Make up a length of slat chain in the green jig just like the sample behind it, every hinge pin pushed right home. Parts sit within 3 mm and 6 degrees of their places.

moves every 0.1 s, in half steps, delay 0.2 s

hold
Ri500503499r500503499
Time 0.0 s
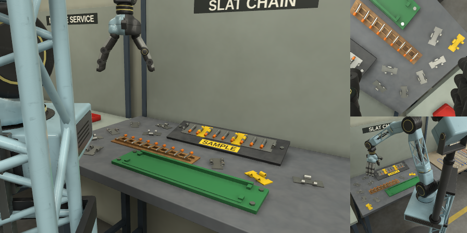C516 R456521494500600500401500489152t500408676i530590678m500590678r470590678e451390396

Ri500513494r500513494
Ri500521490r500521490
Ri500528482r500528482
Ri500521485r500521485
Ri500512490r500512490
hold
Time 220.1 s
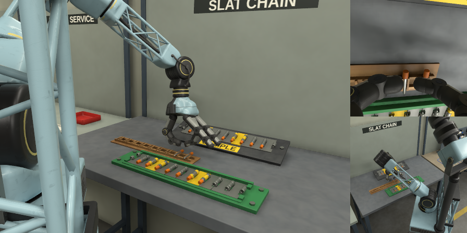C516 R510590473506597478585483450014t500480657i530625657m500517660r470625657e422457442

R498524499
R498512499
R500504500
R500500500500502500500
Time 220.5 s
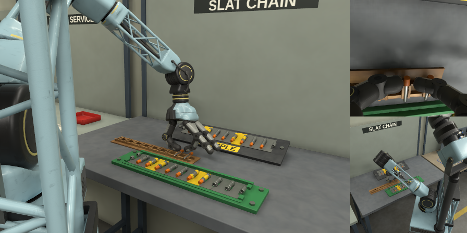C516 R510596472506597478585483450014t500480657i530625657m500517660r470625657e423460444

R500500500
hold
Rt500502500m500499500
Rt500505500m500495500
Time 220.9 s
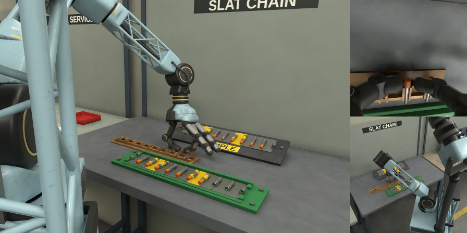C516 R510596472506597478585483449014t500480657i530625657m500517660r470625657e423460444

hold
Rm500495500
Rt500504500m500495500
Rt500501499i500499501m500496498r500499501
Rt500507496i500496504m500487492r500494505
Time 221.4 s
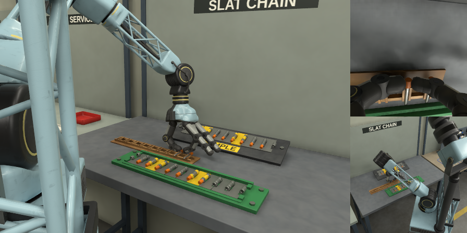C516 R510596472506597478585483449006t500484658i530625657m500514660r470625657e423460444

Rt500512492i500493506m500479485r500493506
Rt500513491i500492507m500479485r500493506
Rt500515491i500490508m500477485r500492506
Ri500492505r500492506
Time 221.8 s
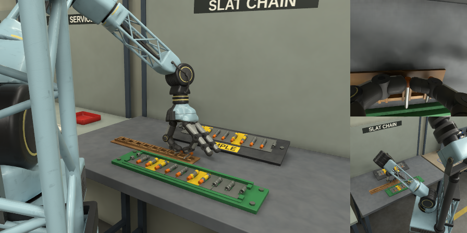C516 R510596472506597478585483449003t500485657i530621660m500511659r470621660e423460444

Ri500494505r500492506
Ri500496503r500492505
R500498500t500515490i500493504r500492505
R500482500i500494504r500492505
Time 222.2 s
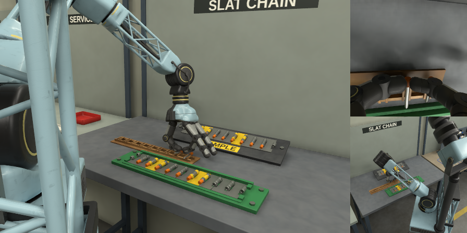C516 R510596472506597478585483449003t500485658i530610669m500511660r470612667e423460444

R502464494500498500500i500498501r500492505
R503452475500486500500i500497501
R506454453503472500500e491446457
R508466437504450498500e497432442
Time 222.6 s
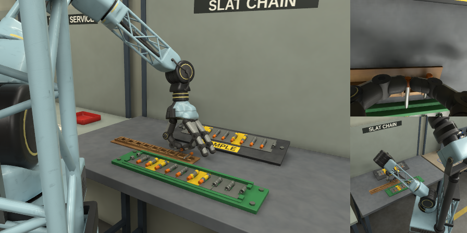C516 R510592472506597478585483450003t500485658i530605672m500511660r470603673e423458442

R508478434504432498500i500495502
R508488437504422498500i500494503r500500499
R507494441506422499500
R507498446506426499500
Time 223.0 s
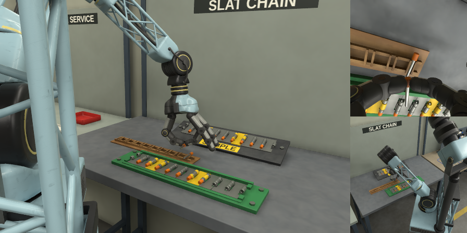C516 R512585461514598484597483481003t500485658i530601673m500511660r470599675e423444430

R509498450506430499500i500497501r500496501
R507498456506436499500
R506498460504444501500
R506498465503450502500e550472440
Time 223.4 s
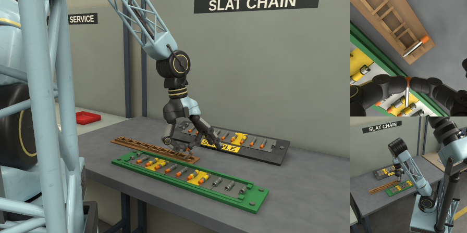C516 R514584449520598498592482534003t500485658i530596676m500511660r470598674e434429413

R506498467503454502500e542480451
R506500467503454502500e537484458
R506500467503454502500e536486460
R506500467502454504500e537490462
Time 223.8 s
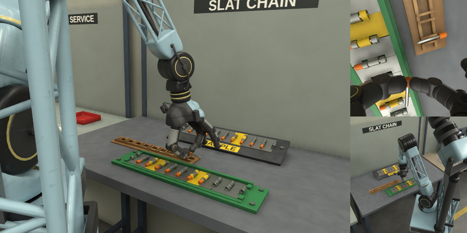C516 R515584442518598508572481567003t500485658i530594676m500511660r470595676e445423400

R506498470502456504500e533492467
R506500470502456504500e532492469
R506500470502458504500
R508500469502456504500
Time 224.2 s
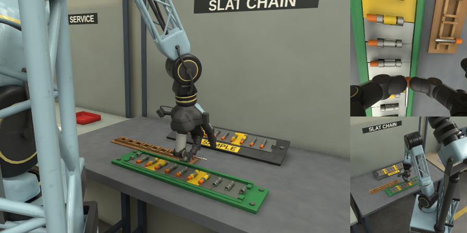C516 R516584435512598515547481586003t500485658i530594676m500511660r470595676e453420392

R509500467500452503500
R507500466500448503500
R507500463501444506500
R510500455500434507500
